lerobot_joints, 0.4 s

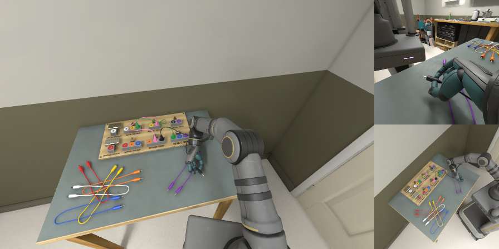R joints -13 56 16 73 10 101 -97, 347 167 28, -46 -50 -73, -74 68 0, 2, tips 14 28 90, 15 47 92, 5 37 53. Torso joints 539. Base. Camera 20 171 653, 69 10 -71, 15 -99 0
{"j1.pos": -13.0, "j2.pos": 56.2, "j3.pos": 15.8, "j4.pos": 73.2, "j5.pos": 9.9, "j6.pos": 101.0, "j7.pos": -96.9, "grip.pos": 2, "thumb_x.pos": 13.8, "thumb_y.pos": 27.7, "thumb_z.pos": 90.2, "index_x.pos": 15.5, "index_y.pos": 47.2, "index_z.pos": 91.9, "middle_x.pos": 5.4, "middle_y.pos": 37.3, "middle_z.pos": 53.2, "t1.pos": 539.2, "forward.pos": 0.0, "left.pos": 0.0, "turn_left.pos": 0.0}

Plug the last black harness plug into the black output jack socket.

{"j1.pos": -13.2, "j2.pos": 59.9, "j3.pos": 15.5, "j4.pos": 72.0, "j5.pos": 9.1, "j6.pos": 98.7, "j7.pos": -97.8, "grip.pos": 0, "thumb_x.pos": 15.1, "thumb_y.pos": 33.1, "thumb_z.pos": 88.0, "index_x.pos": 16.5, "index_y.pos": 41.8, "index_z.pos": 88.8, "middle_x.pos": 5.3, "middle_y.pos": 37.3, "middle_z.pos": 53.6, "t1.pos": 539.3, "forward.pos": -0.1, "left.pos": 0.0, "turn_left.pos": 0.0}
